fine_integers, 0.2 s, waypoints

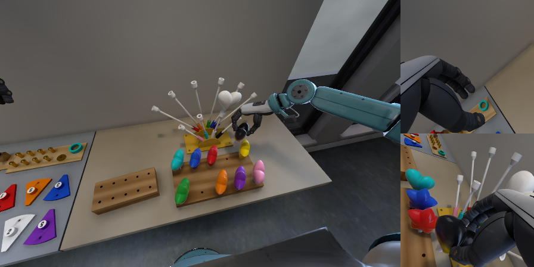R 478 -263 204, -6 20 -98, 69 72 10, 33, tips 15 22 124, 24 70 125, 7 70 125. L 488 360 421, 0 -1 -100, -100 0 0, 36, tips 15 -22 125, 24 -72 125, 6 -73 125. Base. Head -13 48. Camera 124 -18 626, 65 -15 -74, -23 -97 0
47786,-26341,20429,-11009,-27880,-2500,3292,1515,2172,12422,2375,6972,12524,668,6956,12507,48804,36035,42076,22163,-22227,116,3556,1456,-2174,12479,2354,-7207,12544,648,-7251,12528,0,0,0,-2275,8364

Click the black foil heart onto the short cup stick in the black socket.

48322,-28507,22217,-12381,-26445,-3571,1807,1627,3726,12068,2280,6224,12393,636,6288,12302,48801,36036,42072,22167,-22227,108,3540,1470,-2175,12484,2351,-7214,12542,645,-7257,12524,1,4,4,-2267,8362
